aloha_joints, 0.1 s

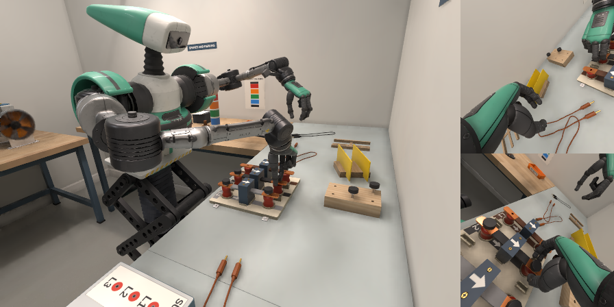R joints 94 29 -91 90 110 -59 -45, 481 32 864, 0 -2 -100, -15 99 -2, 35, tips 15 22 125, 24 71 125, 7 71 125, -10 40 66, -22 39 60. L joints 112 93 -88 122 90 -65 11, 462 332 992, 0 0 -100, -94 34 0, 32, tips 15 -24 125, 23 -70 125, 6 -70 125, -10 -40 66, -22 -39 59. Torso joints 200. Base. Camera 701 -630 1216, -47 81 -36, 88 48 -6
[1.950, 1.620, -1.540, 2.125, 1.571, -1.139, 0.186, 0.33, 0.015, -0.024, 0.125, 0.023, -0.070, 0.125, 0.006, -0.070, 0.125, -0.010, -0.040, 0.066, -0.022, -0.039, 0.059, 1.647, 0.508, -1.590, 1.573, 1.919, -1.029, -0.793, 0.36, 0.015, 0.022, 0.125, 0.024, 0.071, 0.125, 0.007, 0.071, 0.125, -0.010, 0.040, 0.066, -0.022, 0.039, 0.060, 0.200, 0.000, 0.000, 0.000]

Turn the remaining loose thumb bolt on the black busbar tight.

[1.950, 1.620, -1.540, 2.125, 1.572, -1.138, 0.185, 0.32, 0.015, -0.024, 0.125, 0.023, -0.070, 0.126, 0.006, -0.070, 0.125, -0.010, -0.040, 0.066, -0.021, -0.039, 0.059, 1.603, 0.339, -1.514, 1.301, 2.047, -1.364, -1.310, 0.36, 0.015, 0.022, 0.125, 0.023, 0.071, 0.125, 0.007, 0.071, 0.125, -0.010, 0.040, 0.066, -0.021, 0.039, 0.060, 0.201, 0.000, 0.000, 0.000]
